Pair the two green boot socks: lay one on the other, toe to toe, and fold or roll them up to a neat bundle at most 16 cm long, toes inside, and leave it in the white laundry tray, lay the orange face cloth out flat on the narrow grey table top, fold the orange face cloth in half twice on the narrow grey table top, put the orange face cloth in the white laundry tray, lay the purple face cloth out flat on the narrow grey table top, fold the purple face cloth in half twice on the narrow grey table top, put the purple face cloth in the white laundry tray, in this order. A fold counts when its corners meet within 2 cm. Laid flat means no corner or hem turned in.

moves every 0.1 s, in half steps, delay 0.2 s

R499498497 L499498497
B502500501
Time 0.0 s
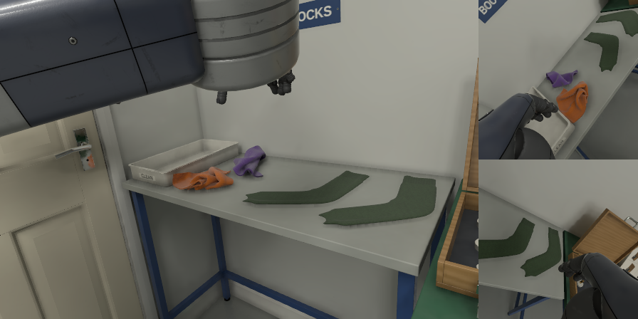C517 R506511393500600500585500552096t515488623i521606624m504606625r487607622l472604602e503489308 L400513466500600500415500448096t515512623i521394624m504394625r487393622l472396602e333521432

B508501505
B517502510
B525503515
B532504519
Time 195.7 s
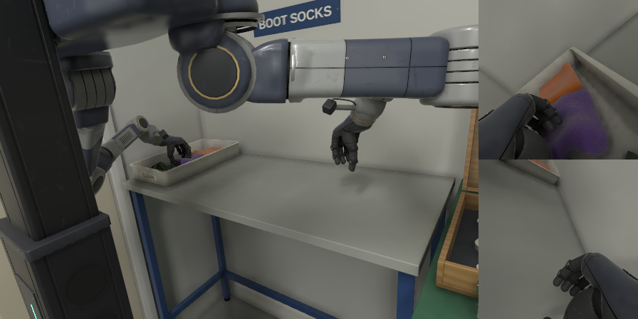C517 R564569450500600500478500597045t515517624i521576625m504577625r487577622l472579609e569508348 L431586554515597519439524425050t515485624i521418625m504422625r488423622l473421610e383563455

L501436498i500504501
L503424495496500502500t500493500m500501500r500503500l500503500
L512422482496502502500t501485498i500506500m500504499r500504500l500504500
L528428461496504502500t500501500i500502500m500499500r500499500l500499500e485478523
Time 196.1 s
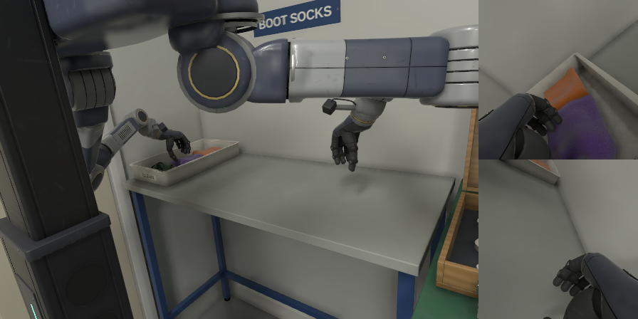C517 R564569450500600500478500597045t515517624i521576625m504577625r487577622l472579609e569508348 L431578554514597518439523425048t515484624i521419625m504423625r488422622l472420609e381561458

L542442439496508502500m500498500e489486514
L553458422496510502500
L560468415496510502500
L563470414495512504500
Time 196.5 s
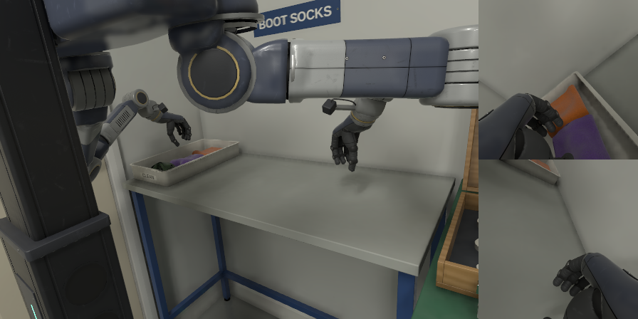C517 R564569450500600500478500597045t515517624i521576625m504577625r487577622l472579609e569508348 L437563546513598515436520426042t515480624i521423625m504423625r488423622l472421609e378557463

L562470416495512504500
L559470417498510503500e509492520
L552474424498510503500e509490523
L542480439497508501500e511490524
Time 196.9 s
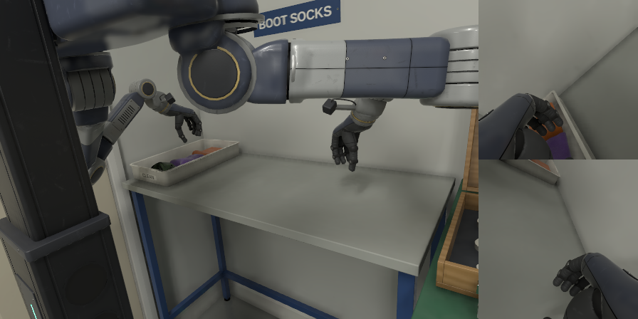C517 R564569450500600500478500597045t515517624i521576625m504577625r487577622l472579609e569508348 L451556527511599511429516431046t515483624i521423625m504422625r488422622l472420609e381558464

L529486459497506501500e510494518
L512494482e506496509
Le501498503
hold
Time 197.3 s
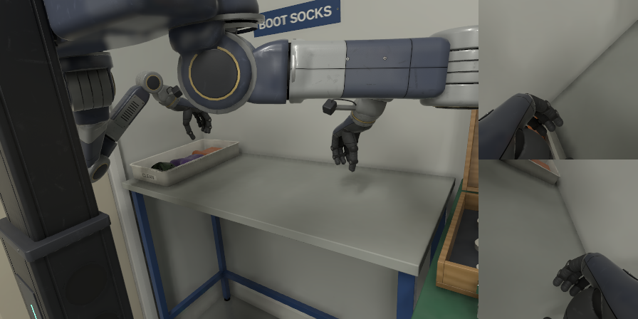C517 R564569450499600500478500597045t515517624i521576625m504577625r487577622l472579609e569508348 L461551514510599510425514435046t515483624i521423625m504422625r488422622l472420609e383556468

hold
L474504514500496500500t500495500i500505500m500505500r500505500l500506500
L447510530497494501500
L425516542496492502500i500505500m500505500r500505500
